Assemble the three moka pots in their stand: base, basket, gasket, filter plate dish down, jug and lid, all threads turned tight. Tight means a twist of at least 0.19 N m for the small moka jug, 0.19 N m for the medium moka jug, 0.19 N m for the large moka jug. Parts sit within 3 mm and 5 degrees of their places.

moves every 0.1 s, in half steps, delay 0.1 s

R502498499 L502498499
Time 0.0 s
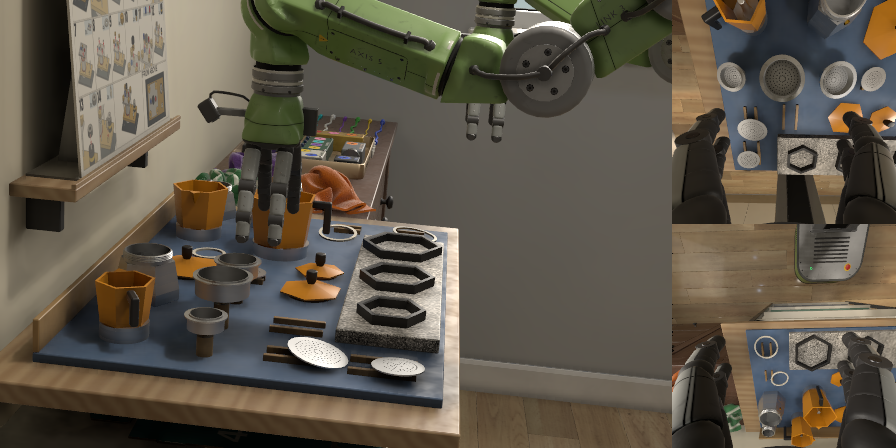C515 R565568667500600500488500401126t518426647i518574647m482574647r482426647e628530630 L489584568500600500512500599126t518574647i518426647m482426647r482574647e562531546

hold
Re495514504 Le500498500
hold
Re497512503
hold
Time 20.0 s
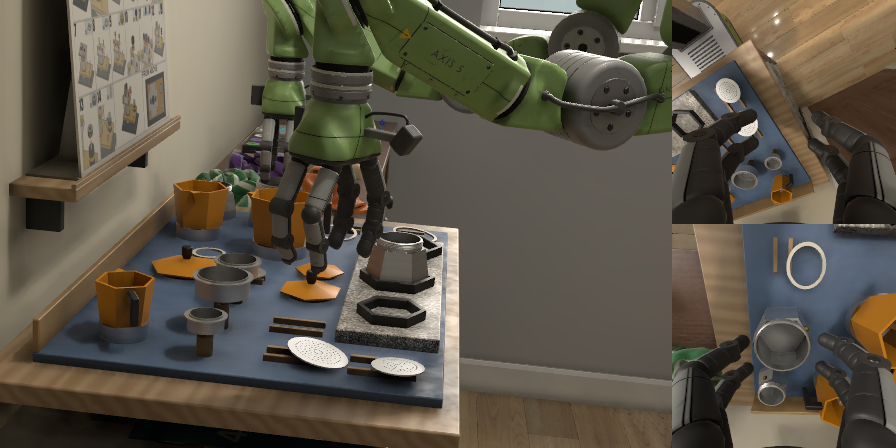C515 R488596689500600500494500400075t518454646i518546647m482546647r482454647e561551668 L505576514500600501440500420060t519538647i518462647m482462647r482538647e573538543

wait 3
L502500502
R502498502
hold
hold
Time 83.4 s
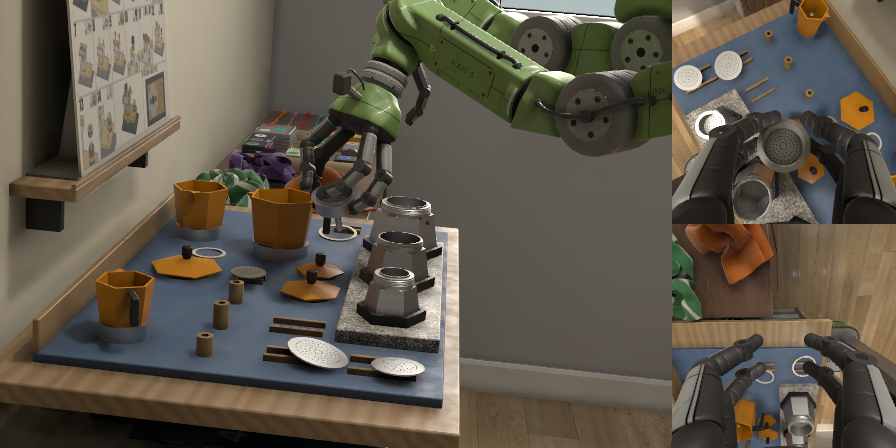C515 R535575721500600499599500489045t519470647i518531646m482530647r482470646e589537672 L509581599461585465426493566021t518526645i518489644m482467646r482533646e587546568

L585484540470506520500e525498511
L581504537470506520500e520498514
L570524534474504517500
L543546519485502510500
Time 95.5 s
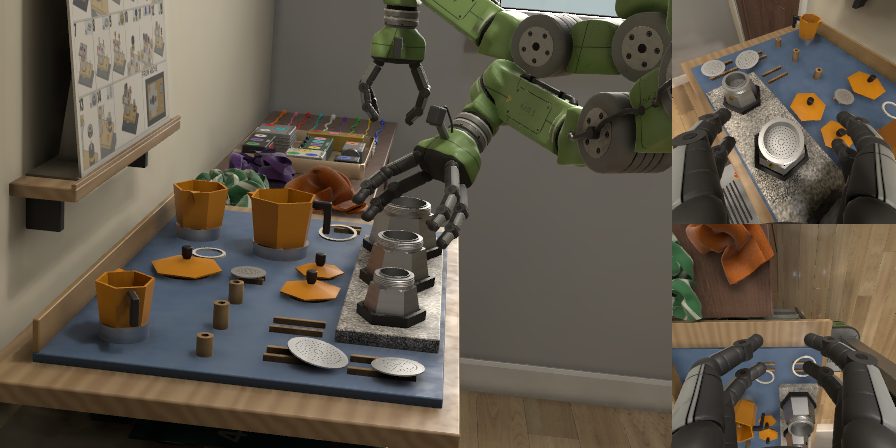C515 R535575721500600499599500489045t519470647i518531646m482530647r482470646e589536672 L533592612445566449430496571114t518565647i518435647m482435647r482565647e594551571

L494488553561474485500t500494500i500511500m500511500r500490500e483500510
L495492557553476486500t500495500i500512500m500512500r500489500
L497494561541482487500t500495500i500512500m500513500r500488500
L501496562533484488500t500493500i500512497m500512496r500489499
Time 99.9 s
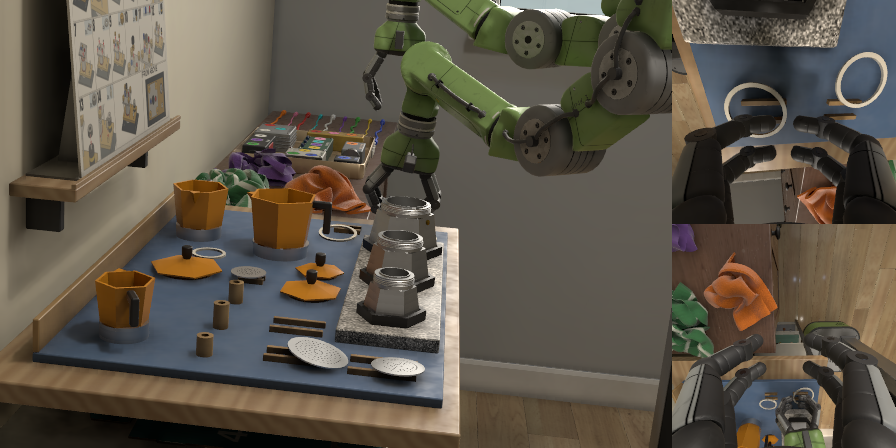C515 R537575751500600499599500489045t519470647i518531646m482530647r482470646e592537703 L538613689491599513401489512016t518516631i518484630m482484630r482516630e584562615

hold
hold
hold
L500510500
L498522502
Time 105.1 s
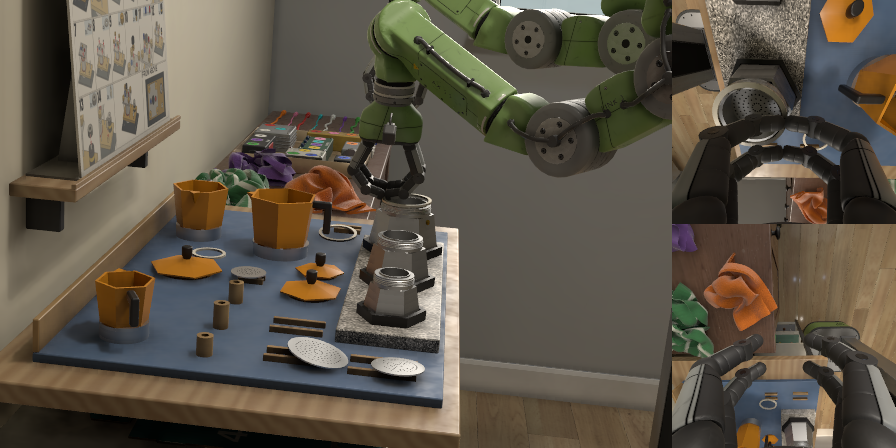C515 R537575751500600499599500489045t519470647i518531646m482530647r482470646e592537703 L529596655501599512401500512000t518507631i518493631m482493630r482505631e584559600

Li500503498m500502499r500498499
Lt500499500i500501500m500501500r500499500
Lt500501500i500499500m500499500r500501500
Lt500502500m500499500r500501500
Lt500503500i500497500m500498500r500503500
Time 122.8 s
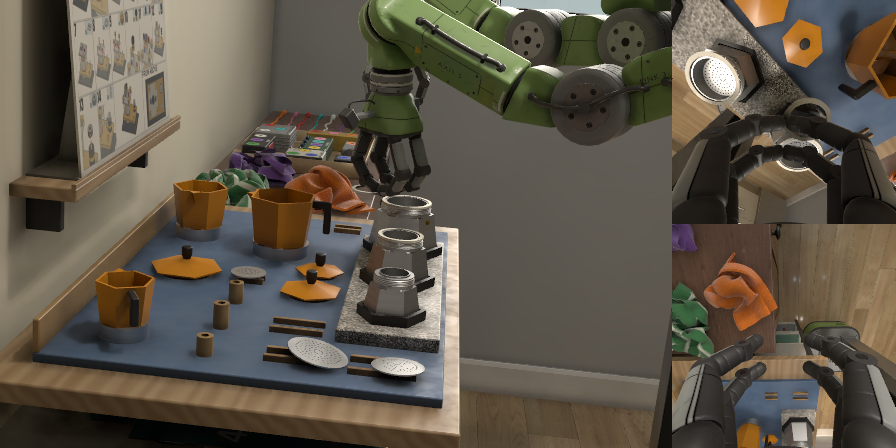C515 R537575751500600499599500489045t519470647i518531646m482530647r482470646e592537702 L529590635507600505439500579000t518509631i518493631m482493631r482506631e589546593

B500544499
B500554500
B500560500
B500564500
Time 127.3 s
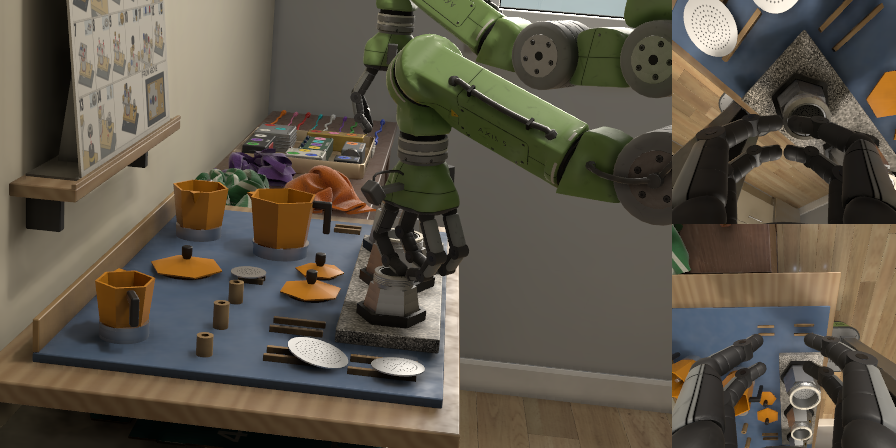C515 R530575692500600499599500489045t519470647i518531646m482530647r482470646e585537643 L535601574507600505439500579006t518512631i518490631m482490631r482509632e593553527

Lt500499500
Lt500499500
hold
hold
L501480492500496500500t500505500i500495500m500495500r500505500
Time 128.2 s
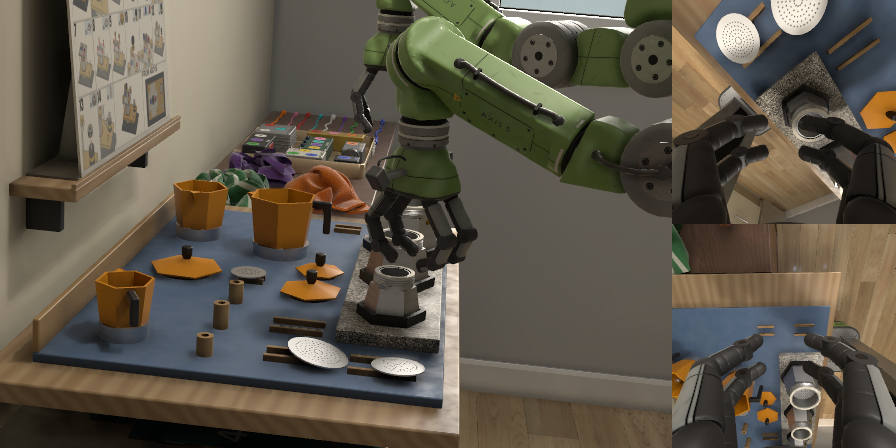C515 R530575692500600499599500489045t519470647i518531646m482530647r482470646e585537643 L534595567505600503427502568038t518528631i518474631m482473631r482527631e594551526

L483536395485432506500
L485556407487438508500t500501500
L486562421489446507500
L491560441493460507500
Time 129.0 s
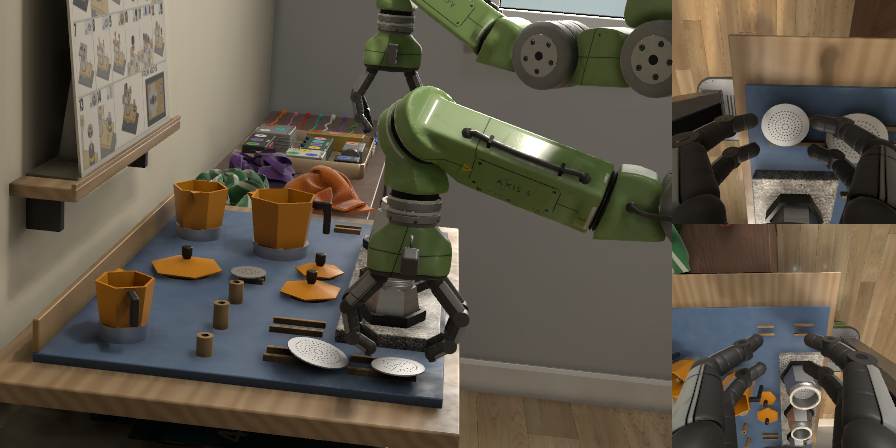C515 R530575692500600499599500489045t519470647i518531646m482530647r482470646e585537643 L528613540500600493401501512053t518535634i518465634m482465635r482535634e602560523

L502506498
hold
L502500500
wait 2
L502508500
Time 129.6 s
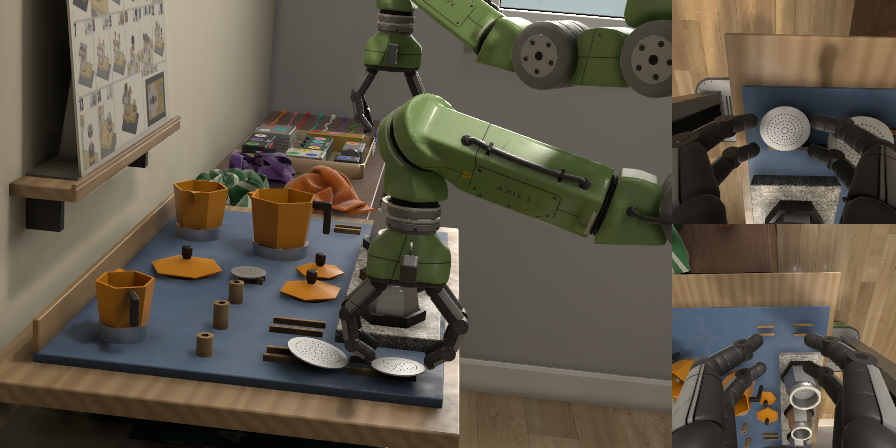C515 R530575692500600499599500489045t519470647i518531646m482530647r482470646e585537643 L529615540500600492401501512053t518535634i518465634m482465635r482535634e602561523

L500514500500500502500
L500514500
L500510500
hold
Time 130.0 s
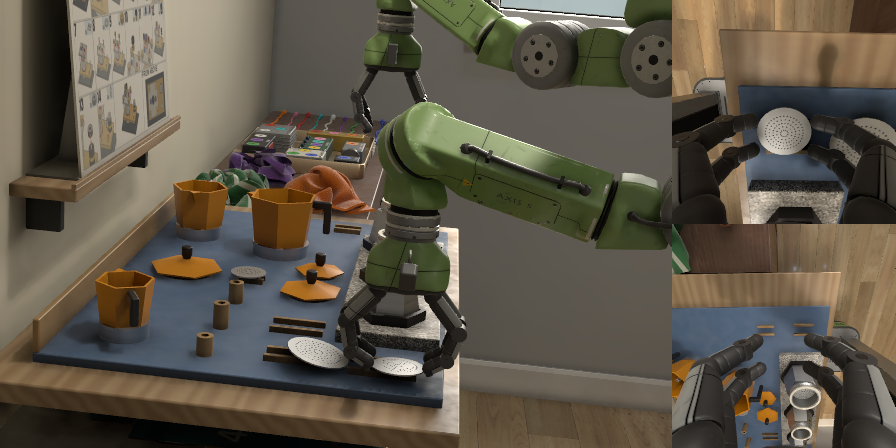C515 R530575692500600499599500489045t519470647i518531646m482530647r482470646e585537643 L528617540499600492401500512053t518535634i518465634m482465635r482535634e603562523

L502502498
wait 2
L500502500t500498498i500503497m500503497r500497497
L500504500t500495497i500505497m500505496r500495497
L502504498t500495497r500495497
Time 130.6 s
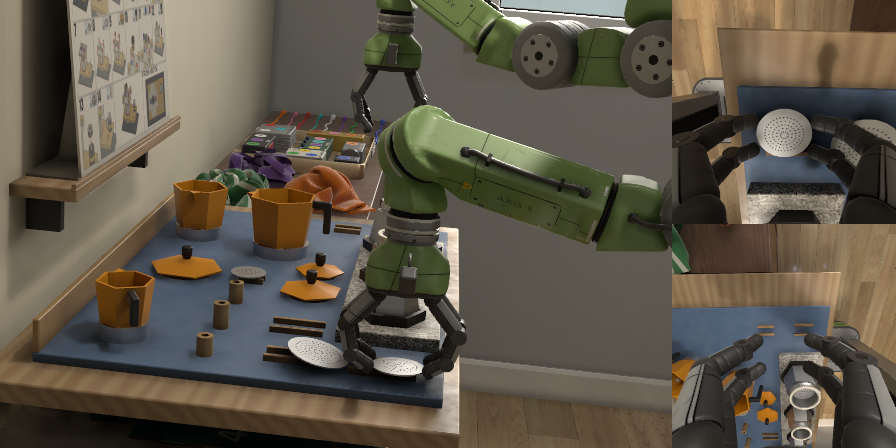C515 R530575692500600499599500489045t519470647i518531646m482530647r482470646e585537643 L528618540499600492401500512052t518534634i518466633m482466634r482534633e603562523

Lt500499500i500502500m500501500r500498500
Lt500498501i500505500m500503501r500496500
hold
Lt500497499i500504499m500504499r500495499
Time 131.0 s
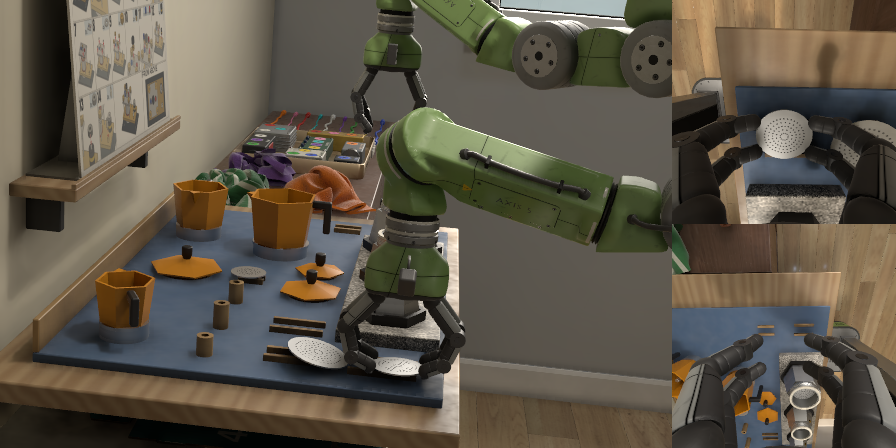C515 R530575692500600499599500489045t519470647i518531646m482530647r482470646e585537643 L528618540499600492401500512046t518531632i518469632m482469632r482531631e603562523

hold
L502498500
L502478504i500503499r500497499
L502454514t500495498i500506498m500506498r500493498
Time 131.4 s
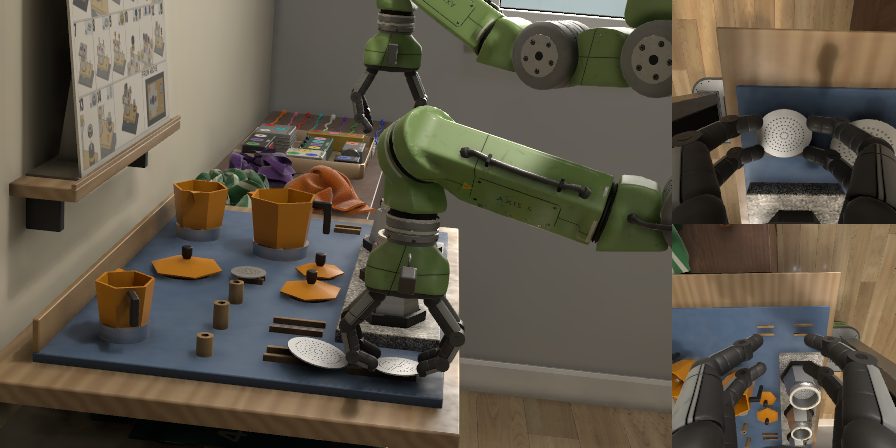C515 R530575692500600499599500489045t519470647i518531646m482530647r482470646e585537643 L528618540499600492401500512042t518529631i518471631m482471631r482529631e603562523

L503430542r500494498
L505418572502500500500t500497498i500504498m500503498r500496498
L506420596504500500500t500498499i500503499r500498499
L505430608506500497500t500499499i500502499m500502499
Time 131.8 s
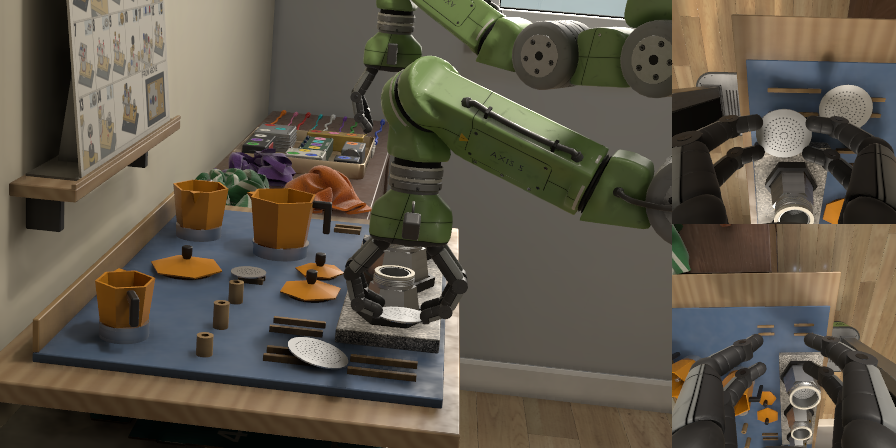C515 R530575692500600500599500489045t519470647i518531646m482530647r482470646e585537643 L529603551498600493401499512041t519529631i518471631m482471631r482528631e599558524

L506446618506500497500r500499499
L507460626506500499500m500501500r500499500
L510476630506500499500i500501500
L510488632506500499500t500499500
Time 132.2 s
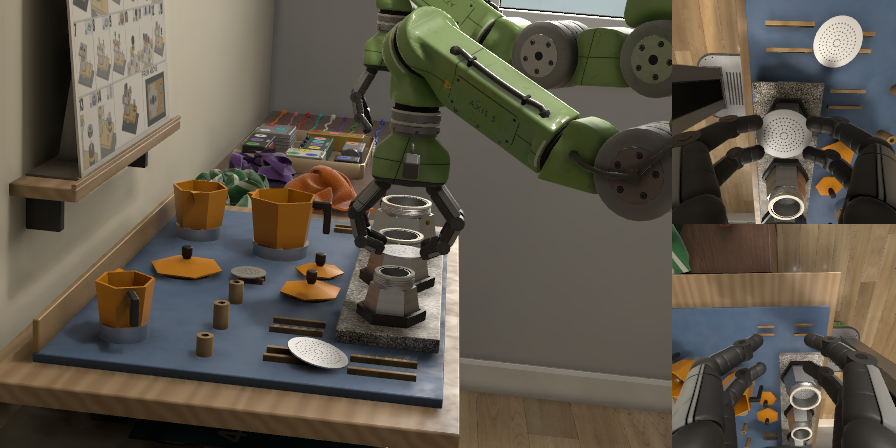C515 R530575692500600500599500489045t519470647i518531646m482530647r482470646e585537643 L530593576499600496401500512042t519529631i518471631m482471631r482529630e589554530

L512494628506500499500
L511498622506500499500
L509502604
L506508582504500500500
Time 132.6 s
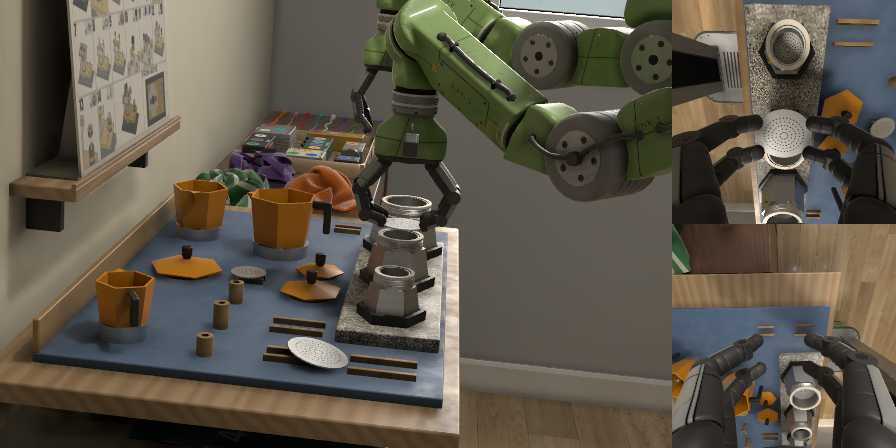C515 R530575692500600500599500489045t519470647i518531646m482530647r482470646e585537643 L532592602500600498401500512042t519529631i518471631m482471631r482528631e579553544

L504516546r500500499
L502522516
L502518500
L502508498
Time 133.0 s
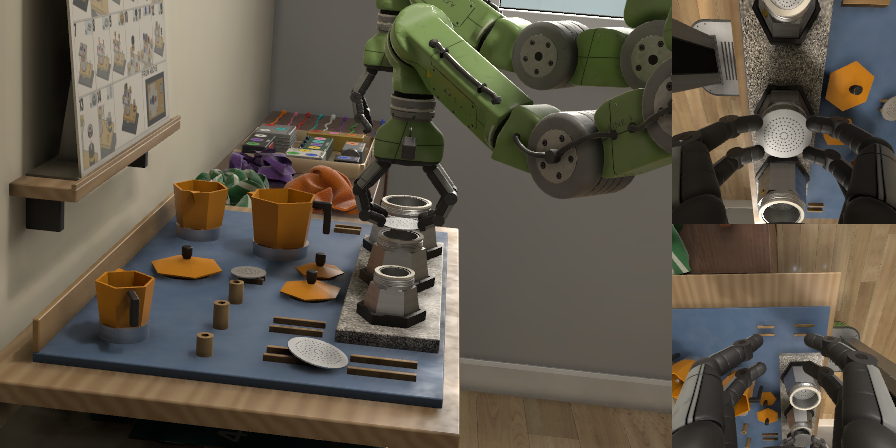C515 R530575692500600499599500489045t519470647i518531646m482530647r482470646e585537643 L532596611500600499401500512042t519529631i518471631m482471631r482529630e576555552

L502502498
L502500498502500500500
hold
L500500498
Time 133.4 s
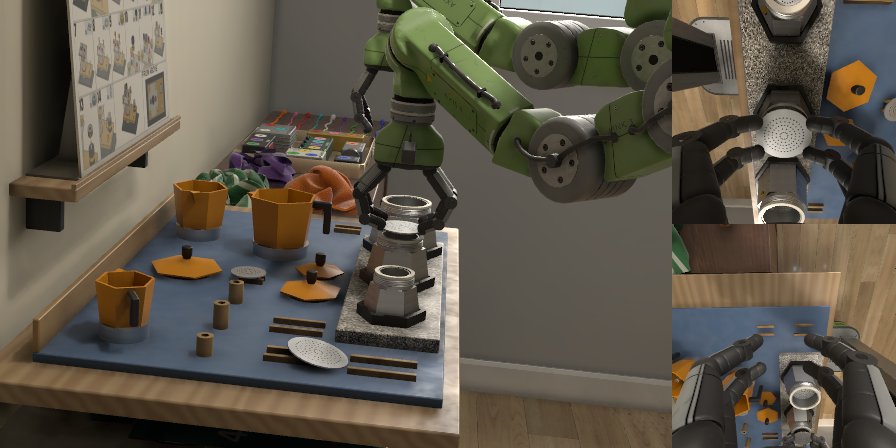C515 R530575692500600499599500489045t519470647i518531646m482530647r482470646e585537643 L533597611500600500401500512042t519529631i518471631m482471631r482529630e576556551

hold
hold
hold
hold
L502498498
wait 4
L504500498
L504504498
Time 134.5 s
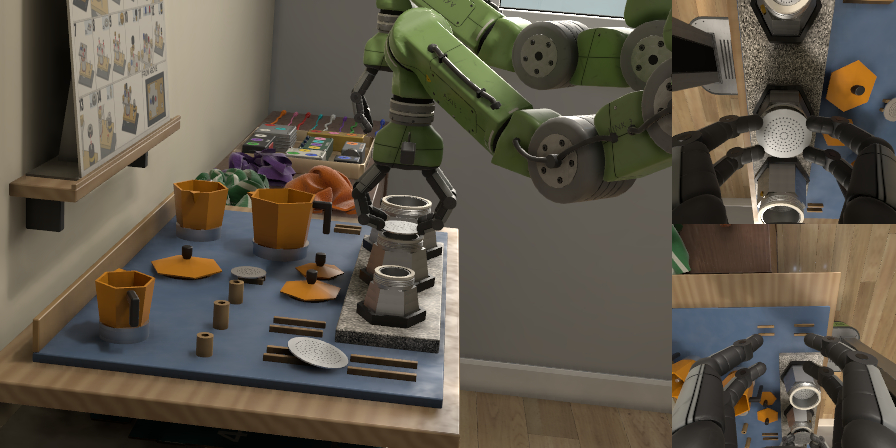C515 R530575692500600499599500489045t519470647i518531646m482530647r482470646e585537643 L532597611500600500401500512042t519529631i518471631m482471631r482529630e576556551

L504508498
L502510498
L502510498
hold
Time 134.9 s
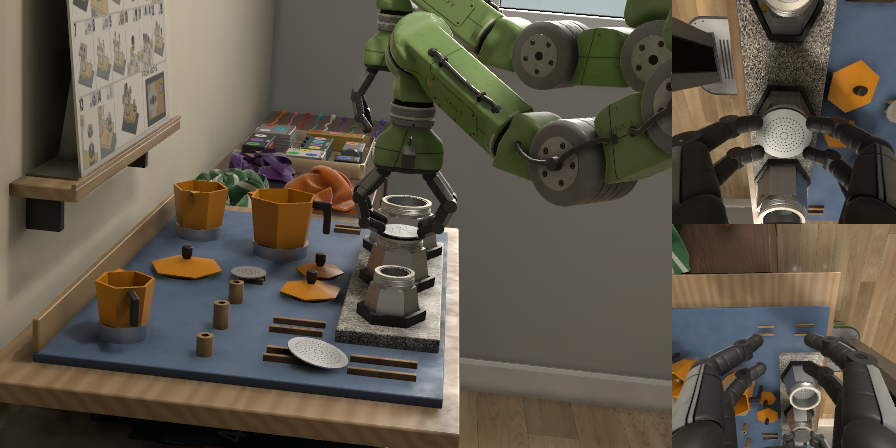C515 R530575692500600499599500489045t519470647i518531646m482530647r482470646e585537643 L533598611500600500401500512042t519529631i518471631m482471631r482529630e576557551

Lr500499500
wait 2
L502500498m500500501
L502498498t500502502i500498502m500497502r500502502
L502496498t500504503i500495504m500494504r500505504
L502496498t500505503i500494504m500493504r500506504
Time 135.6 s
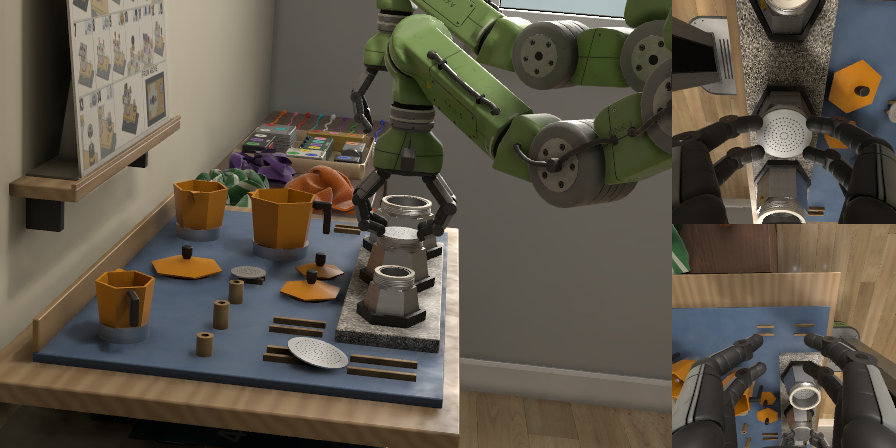C515 R530575692500600499599500489045t519470647i518531646m482530647r482470646e585537643 L533599611500600500401500512042t519529631i518471631m482471631r482529631e576557551

L502498498t500505502i500494503m500494503r500506503
Lt500502501i500494503m500495503r500503502
Li500498501m500499501r500501501
hold
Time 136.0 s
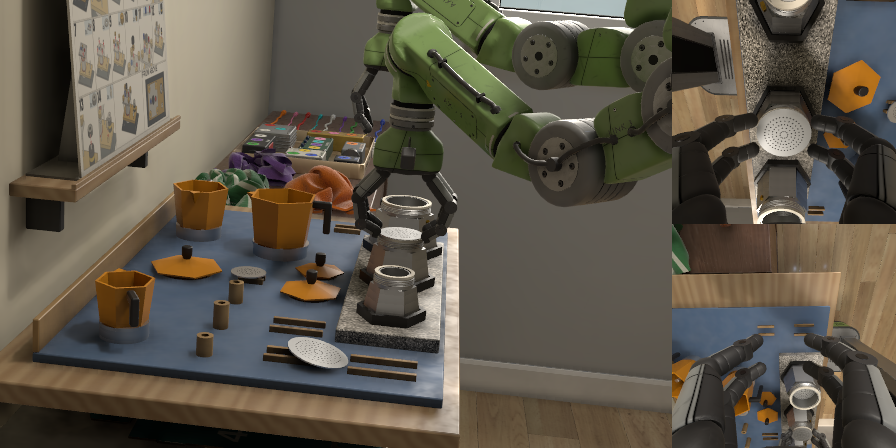C515 R530575692500600499599500489045t519470647i518531646m482530647r482470646e585537643 L533598611500600500401500512054t519535634i518464635m482464635r482535635e576557551

L502494498500498500500t500498498i500503496m500503496r500497496
L496480499500488500500t500495496i500505495m500505495r500495495
L486466500500474500500i500505496m500505496
L466472500500442502500t500498498i500505498m500505498r500496498e478482515
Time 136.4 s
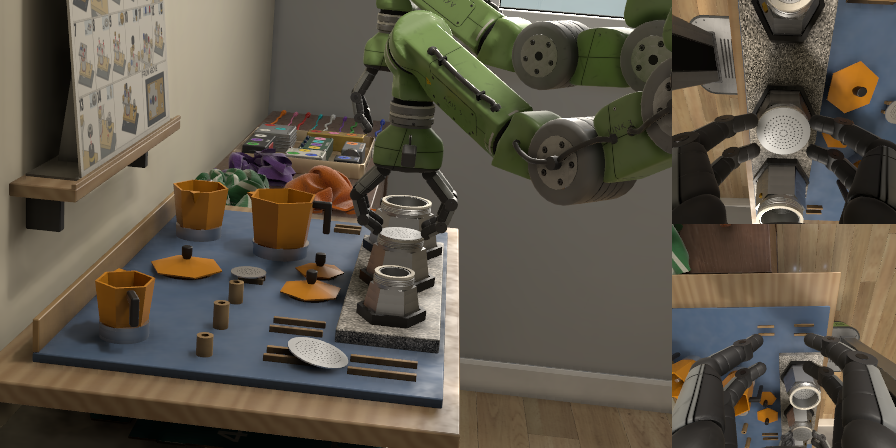C515 R530575692500600499599500489045t519470647i518531646m482530647r482470646e585537643 L532597611500600500400500509049t519532632i518467633m482467633r482533632e576556551

L446488501500412502500e468488520
L424510503500396500500r500497500
L404524506500392500500t500498500
L388536508500400502500i500501500m500501500r500499500
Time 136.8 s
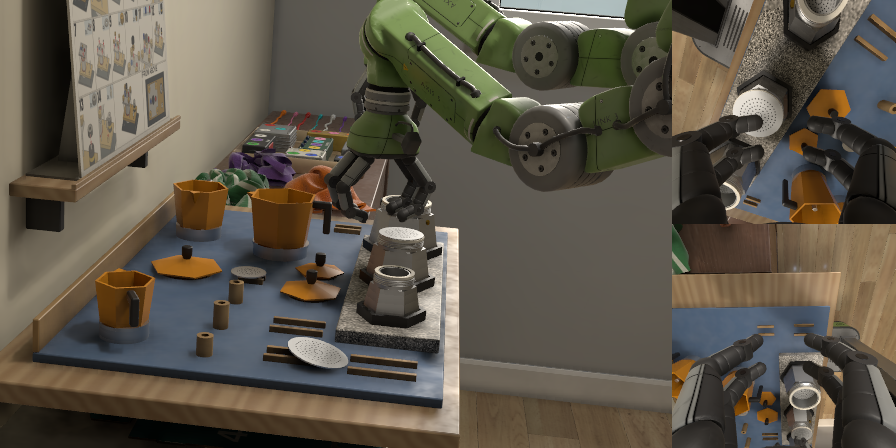C515 R531575692500600499599500489045t519470647i518531646m482530647r482470646e585537643 L521594611500600499410500456043t519530630i518471631m482471631r482529630e569554556

L382546508500412502500
L382552510502422502500
L388552510502430504500
L408546507502444504500
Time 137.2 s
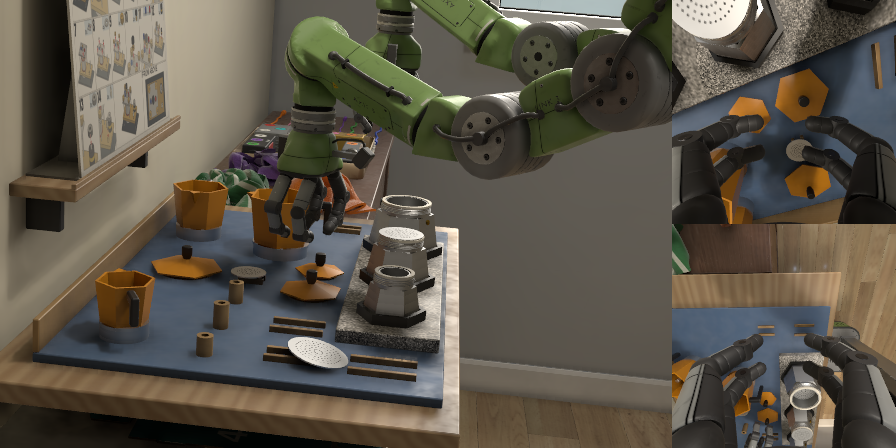C515 R530575692500600500599500489045t519470647i518531646m482530647r482470646e585537643 L497604614501600499456499410040t519528630i518472631m482472631r482528630e553552563

L430542505502458504500
L460536503502474504500
L488528501
L500518498
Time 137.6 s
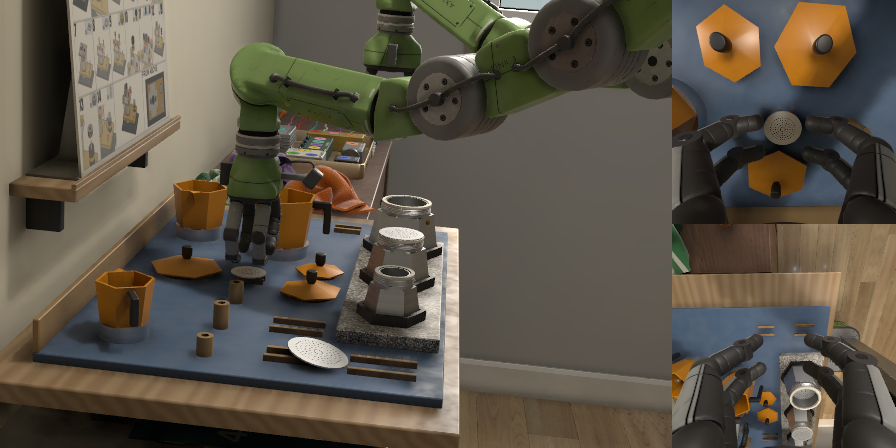C515 R530575692500600500599500489045t519470647i518531646m482530647r482470646e585537643 L482613615501600499487499401040t519528630i518472631m482472631r482528630e542543568

hold
L502500498
hold
hold
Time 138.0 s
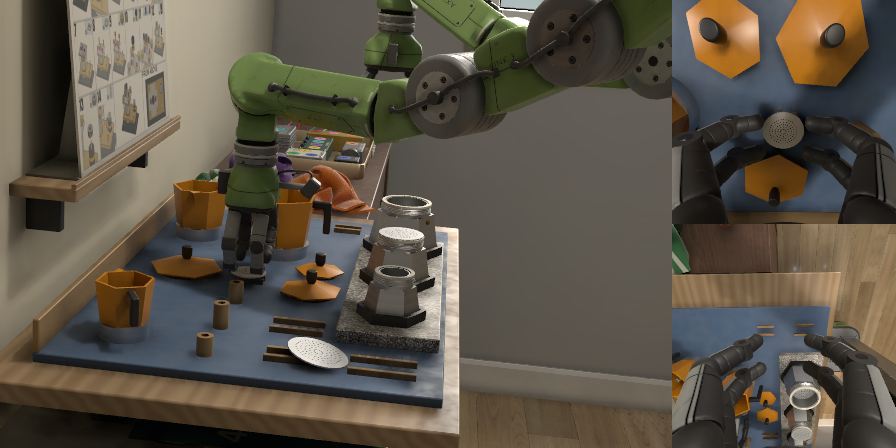C515 R530575692500600499599500489045t519470647i518531646m482530647r482470646e585537643 L481615615500600500488500401040t519528630i518472631m482472631r482528630e542543568

hold
L502506498
L502512498
L502514498
L502510500
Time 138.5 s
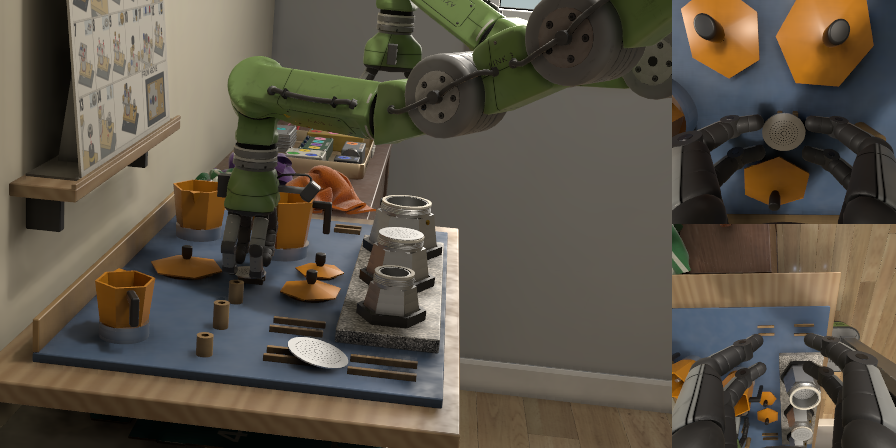C515 R530575692500600499599500489045t519470647i518531646m482530647r482470646e585537643 L481617615500600500488500401040t519528630i518472631m482472631r482528630e542543568

L502504500
hold
hold
Lt500498500i500503500m500503500r500497500
Lt500499500i500502500m500502500r500498500
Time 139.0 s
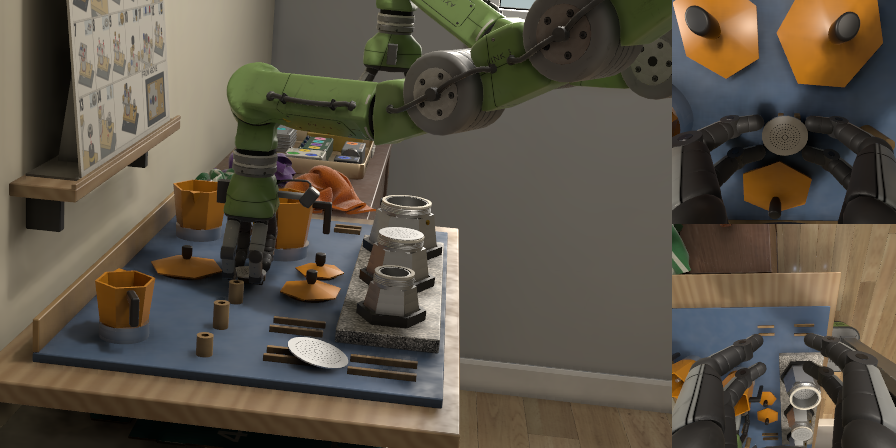C515 R530575692500600499599500489045t519470647i518531646m482530647r482470646e585537643 L481619616500600500488500401040t519528630i518472631m482472631r482528630e541542568

Lt500497499i500505498m500505498r500495498
Lt500497500i500503500m500503500r500497500
Lt500499499i500503499m500503499r500498499
Lt500498499i500505499m500504499r500496499
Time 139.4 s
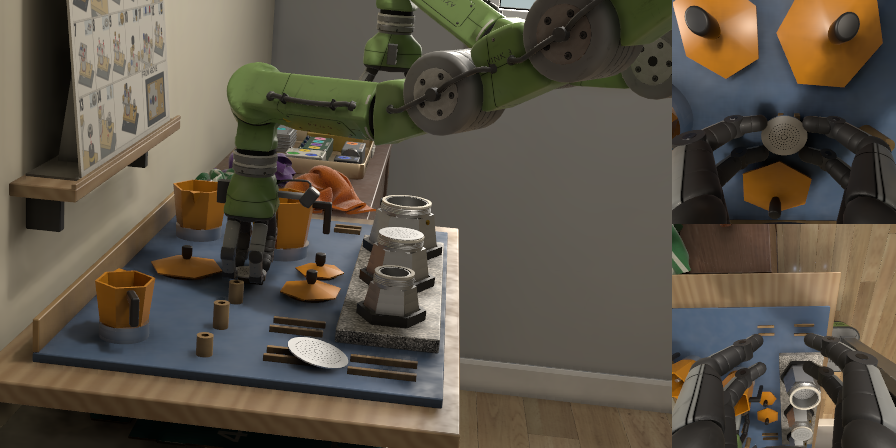C515 R530575692500600499599500489045t519470647i518531646m482530647r482470646e585537643 L481619616500600500488500401034t519525630i518476630m482476630r482524630e541542568

hold
Lt500497500i500505499m500504499r500495499
L503498496
L507478493
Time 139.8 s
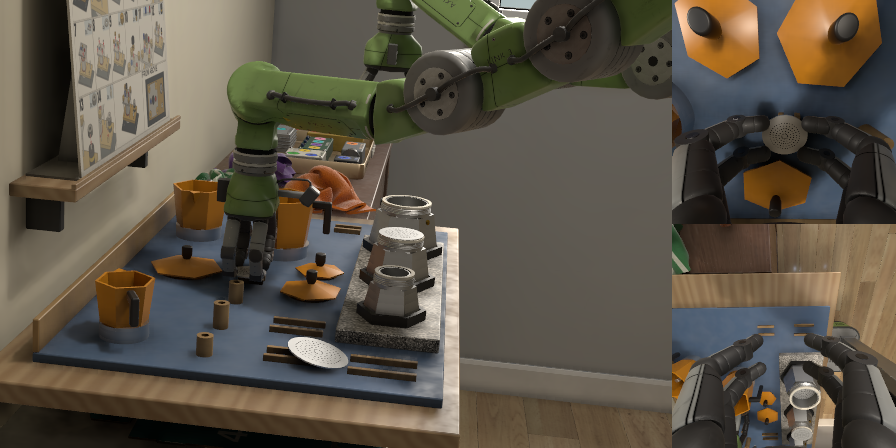C515 R530575692500600499599500489045t519470647i518531646m482530647r482470646e585537643 L481618616500600500488500401030t519524630i518478629m482478629r482523629e541542568

L514454486
L542440463
L573444437t500499499i500502499m500502499r500498499
L595454420t500500499i500501500m500501500r500499500
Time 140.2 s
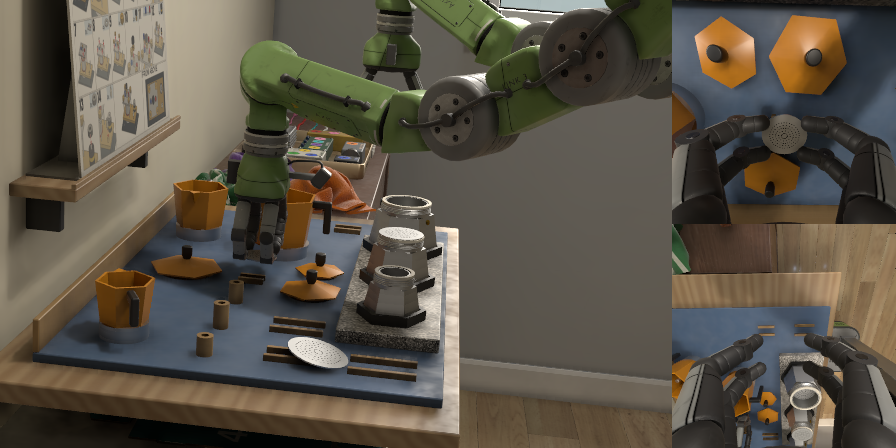C515 R530575692500600499599500489045t519470647i518531646m482530647r482470646e585537643 L487610611499600500488500401030t519524630i518478630m482478630r482522630e546548564

L600460415t500501500m500500501
L602466413i500499500m500499500r500500501
L602466413m500499500
L599468417
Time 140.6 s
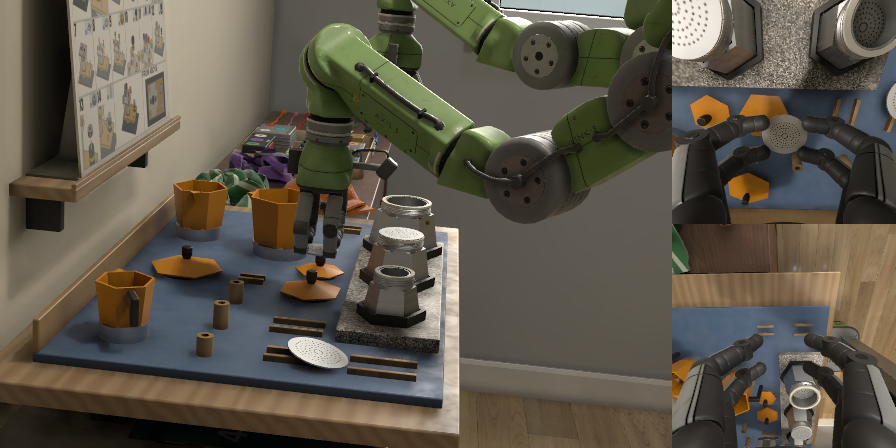C515 R531575692500600499599500489045t519470647i518531646m482530647r482470646e585537643 L507601594498600501488501401031t519525630i518478630m482478630r482523630e564561550

L593470420r500501500
L582478430t500501500
L566488444
L540506467t500499500r500499500
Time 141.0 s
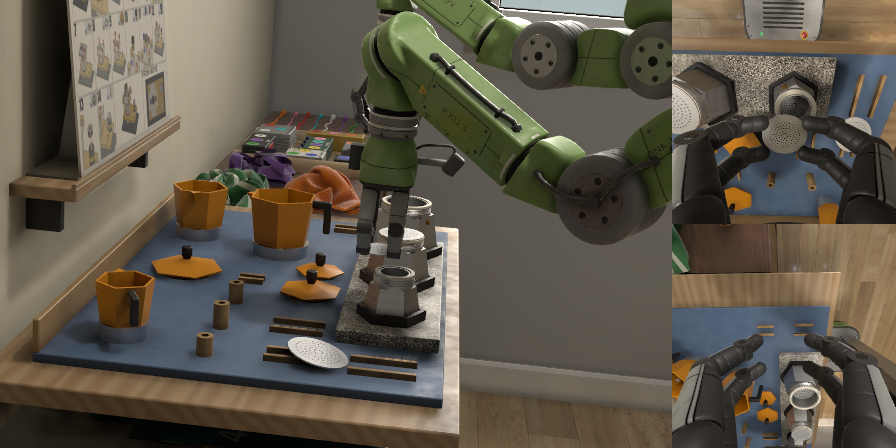C515 R531575692500600499599500489045t519470647i518531646m482530647r482470646e585537643 L525596579499600501488501401032t519525630i518477630m482477630r482523630e581562536

L516520486t500498500i500501500m500501500
L503520496500500498500r500498499
Li500502500m500502500
L502502498r500498500
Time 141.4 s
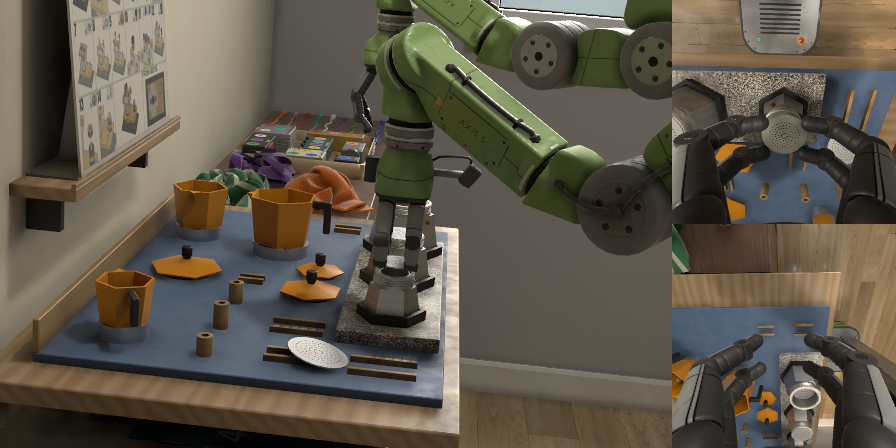C515 R530575692500600499599500489045t519470647i518531646m482530647r482470646e585537643 L528599576500600500488500401031t519524630i518477630m482478630r482523630e586564532

Lm500501500r500499500
hold
hold
Li500501500
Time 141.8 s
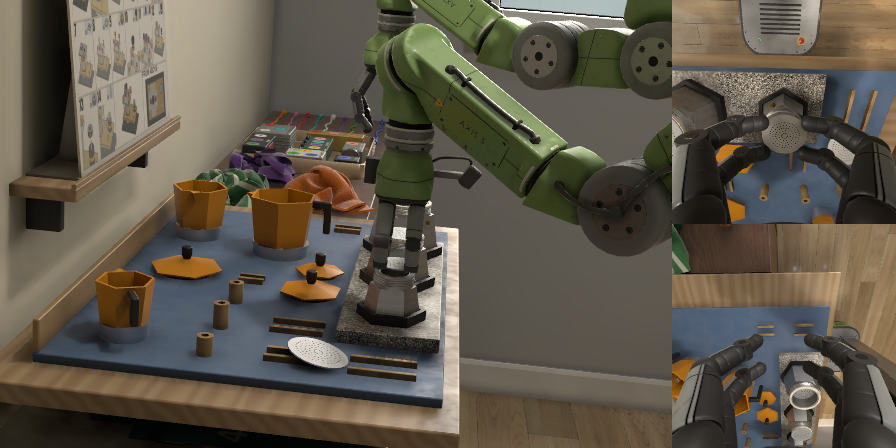C515 R531575692500600499599500489045t519470647i518531646m482530647r482470646e585537643 L529599576500600500488500401031t519524630i518477630m482478630r482523631e586564532

hold
hold
hold
L500500500
L498502502
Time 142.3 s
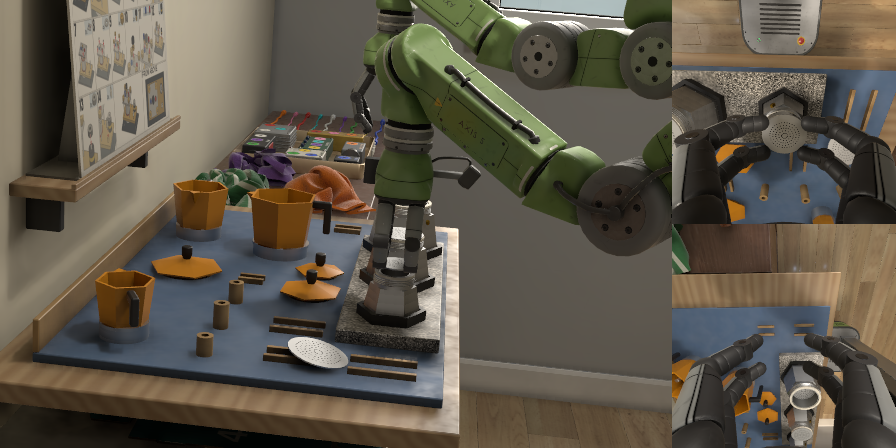C515 R530575692500600499599500489045t519470647i518531646m482530647r482470646e585537643 L528599576500600500488500401031t519524630i518477630m482478631r482523630e586564532

L500504502
L502508500e500500500
L502510500e502498498
L502510498e500500498
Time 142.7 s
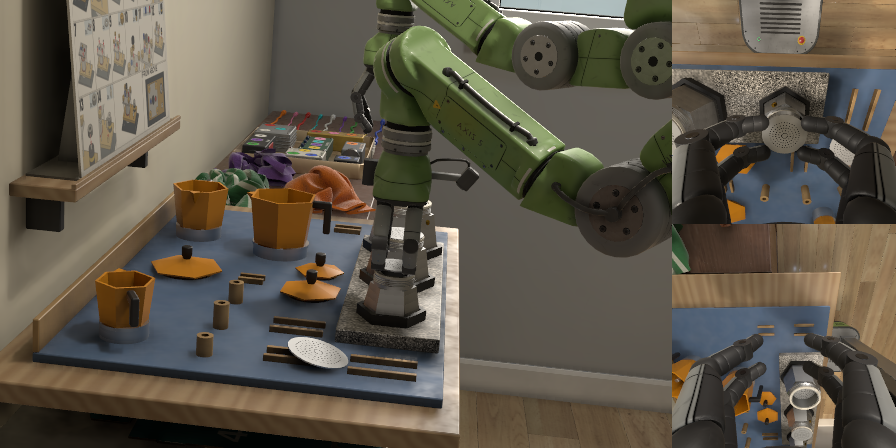C515 R530575692500600499599500489045t519470647i518531646m482530647r482470646e585537643 L528600576500600500488500401031t519524630i518477630m482478631r482523630e586564532

Le500502498
hold
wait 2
L502502498i500501500r500499500
Lt500501500i500499500m500499500r500501500e500490500
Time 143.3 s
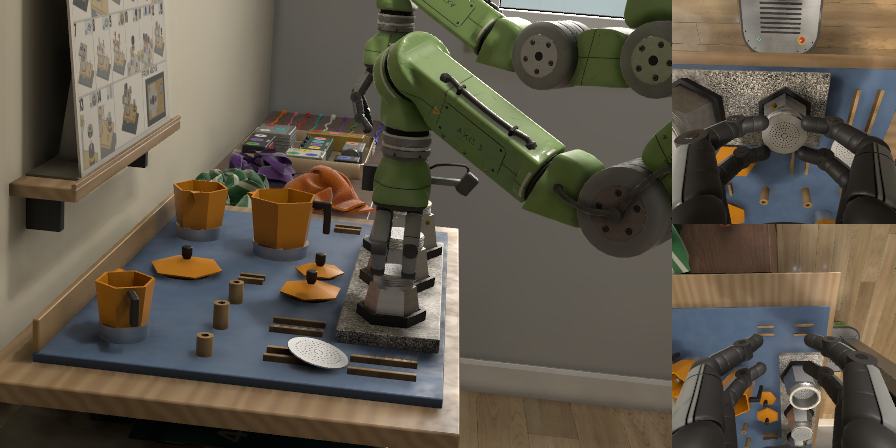C515 R530575692500600499599500489045t519470647i518531646m482530647r482470646e585537643 L528601576500600500488500401031t519524630i518477630m482478630r482523630e586564532

L502500498t500502500i500498500m500498500r500502500
Lt500503500i500497500m500497500r500503500
Lt500503500i500496500m500496500r500504500
Lt500504500i500495500m500495500r500505500
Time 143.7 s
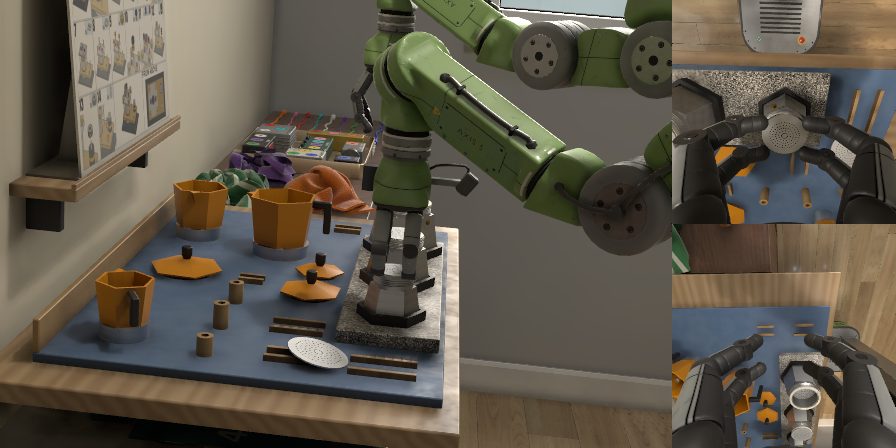C515 R530575692500600499599500489045t519470647i518531646m482530647r482470646e585537643 L528601576500600500488500401033t519526630i518476630m482477630r482524630e586564532

Lt500504500
Lt500504500m500498500r500504500
Lt500502500r500503501
L502498498t500503500i500497500m500496500r500505501
